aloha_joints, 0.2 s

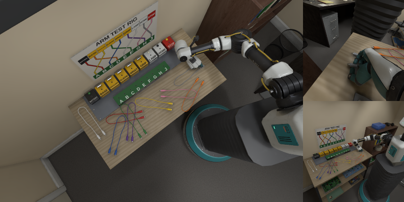R joints -12 64 83 88 -110 -110, 150 -539 -5, -40 -17 -90, -38 92 0, 5, tips 19 32 106, 18 61 107, 7 43 74, -10 40 66, -22 39 59. Torso joints 312. Base. Camera 609 -166 1096, -7 -18 -98, -96 29 1
[-0.208, 1.121, 1.446, 1.540, -1.916, -1.926, 0.05, 0.019, 0.032, 0.106, 0.018, 0.061, 0.107, 0.007, 0.043, 0.074, -0.010, 0.040, 0.066, -0.022, 0.039, 0.059, 0.312, 0.000, 0.000, 0.000]

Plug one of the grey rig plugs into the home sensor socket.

[-0.201, 1.101, 1.433, 1.519, -1.916, -1.935, 0.00, 0.018, 0.038, 0.103, 0.019, 0.055, 0.104, 0.007, 0.043, 0.071, -0.010, 0.040, 0.063, -0.021, 0.039, 0.057, 0.312, 0.000, 0.000, 0.000]
